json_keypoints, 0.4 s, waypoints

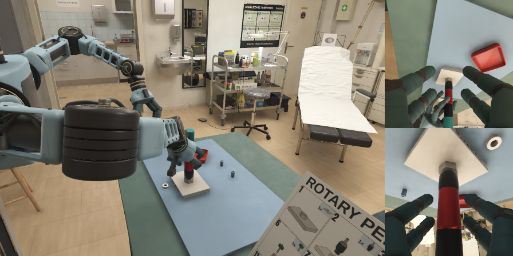R 526 -133 977, 47 44 -77, -68 73 0, 42, tips 19 -29 131, 19 29 131, -19 29 131, -19 -29 131. L 469 99 1034, 12 -48 -87, 97 25 0, 36, tips 19 26 131, 19 -26 131, -19 -26 131, -19 26 131. Base. Camera 221 -753 1407, 41 81 -41, 89 -45 2
{"right": {"points": [469.9, -186.0, 1068.4, 547.1, -155.6, 976.4, 505.1, -110.6, 976.6], "thumb": [18.6, -28.7, 131.3], "index": [18.6, 29.0, 131.2], "middle": [-18.6, 29.1, 131.2], "ring": [-18.6, -29.0, 131.2]}, "left": {"points": [454.9, 156.5, 1137.9, 496.5, 105.8, 1033.5, 442.3, 91.7, 1033.8], "thumb": [18.6, 26.2, 131.2], "index": [18.6, -26.0, 131.3], "middle": [-18.6, -25.6, 131.0], "ring": [-18.6, 25.7, 131.0]}, "base": [0.0, 0.0, 0.000]}

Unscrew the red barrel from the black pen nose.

{"right": {"points": [469.2, -185.7, 1068.4, 542.1, -150.6, 976.5, 508.9, -115.0, 976.6], "thumb": [18.6, -20.6, 131.3], "index": [18.6, 22.4, 131.2], "middle": [-18.6, 22.4, 131.2], "ring": [-18.6, -22.4, 131.2]}, "left": {"points": [454.8, 156.1, 1138.6, 496.2, 105.4, 1034.3, 442.5, 91.4, 1034.6], "thumb": [18.6, 26.4, 131.3], "index": [18.6, -26.3, 131.6], "middle": [-18.6, -26.4, 131.6], "ring": [-18.6, 26.5, 131.6]}, "base": [0.9, 0.7, 0.000]}
